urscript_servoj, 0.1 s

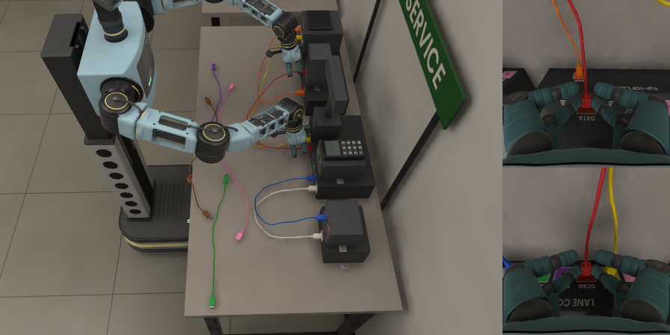R joints 79 21 -96 61 76 -66 -46, 622 -136 42, 25 0 -97, 0 100 0, 17, tips 19 -17 109, 19 17 109, -19 13 129, -19 -13 129. L joints 91 28 -97 70 83 -73 -46, 621 158 136, 26 -1 -97, 0 100 -1, 17, tips 19 17 109, 19 -16 109, -19 -13 129, -19 14 129. Torso joints 741. Base. Camera 415 -981 1270, 2 53 -85, 100 -3 1
servoj([1.3819, 0.3710, -1.6766, 1.0699, 1.3211, -1.1514, -0.7980]) # right
rq_move(215) # right
set_thumb([0.019, -0.017, 0.109]) # right
set_index([0.019, 0.017, 0.109]) # right
set_middle([-0.019, 0.013, 0.129]) # right
set_ring([-0.019, -0.013, 0.129]) # right
servoj([1.5804, 0.4908, -1.6918, 1.2265, 1.4460, -1.2700, -0.8021]) # left
rq_move(217) # left
set_thumb([0.019, 0.017, 0.109]) # left
set_index([0.019, -0.016, 0.109]) # left
set_middle([-0.019, -0.013, 0.129]) # left
set_ring([-0.019, 0.014, 0.129]) # left
set_torso([0.741])
set_base([0.000, 0.000, 0.0000])

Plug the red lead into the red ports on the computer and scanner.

servoj([1.3724, 0.3361, -1.6701, 0.9971, 1.3329, -1.1442, -0.8371]) # right
set_middle([-0.019, 0.000, 0.123]) # right
set_ring([-0.019, 0.000, 0.123]) # right
servoj([1.5692, 0.4610, -1.6883, 1.1615, 1.4527, -1.2633, -0.8369]) # left
rq_move(216) # left
set_middle([-0.019, 0.001, 0.124]) # left
set_ring([-0.019, 0.001, 0.125]) # left
